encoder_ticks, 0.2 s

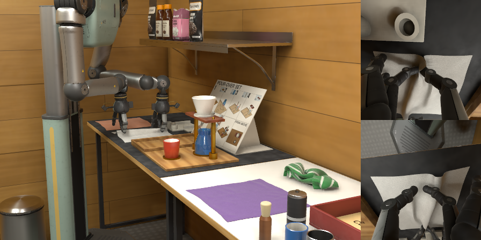R joints 0 7 -77 101 -20 -91 -29, 141 112 837, 4 3 -100, -58 81 0, 10, tips 0 -16 145, 23 101 130, 0 12 147, -23 101 130. L joints -24 2 -8 112 31 -89 102, 302 227 820, -3 -2 -100, 58 -81 0, 0, tips 0 6 143, 23 -78 145, 0 -10 144, -23 -78 145. Torso joints 913. Base. Camera 937 -1984 1333, -23 95 -20, 97 23 -1
2047,2130,1171,3193,1824,1010,1721,10,0,-16,145,23,101,130,0,12,147,-23,101,130,1779,2066,1956,3318,2405,1032,3211,0,0,6,143,23,-78,145,0,-10,144,-23,-78,145,913,0,0,2048

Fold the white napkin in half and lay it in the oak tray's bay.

2041,2122,1172,3208,1823,986,1720,47,0,-34,145,23,103,129,0,32,147,-23,102,129,1780,2066,1956,3318,2404,1032,3211,0,0,-10,134,23,-77,146,0,14,131,-23,-78,145,913,0,0,2048
